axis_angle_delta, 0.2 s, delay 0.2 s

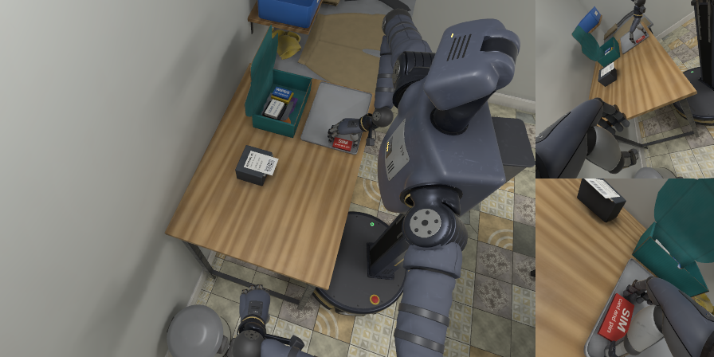R 180 -314 19, 1 -1 -100, 98 -20 1, 85, tips 15 -4 125, 21 96 125, 4 97 125, -12 97 122, -28 98 106. L 427 383 215, 1 0 -100, -3 100 0, 38, tips 15 -20 125, 21 -73 125, 4 -73 126, -13 -73 121, -28 -76 109. Base. Camera 386 500 1217, 6 -46 -89, -99 -11 -1

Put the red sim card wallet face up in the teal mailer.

right position: 0.0 0.0 -0.3; gripper: 8.3; thumb: 0.0 0.3 0.0; index: 0.0 -0.2 0.0; middle: 0.0 -0.2 0.0; ring: 0.0 -0.2 0.0; little: 0.0 -0.1 0.0
left position: 0.0 0.0 0.0; gripper: 3.8; index: 0.0 0.0 0.0; middle: 0.0 0.0 0.0; ring: 0.0 0.0 0.0; little: 0.0 0.0 0.0
base: 0.0 0.0 0.0
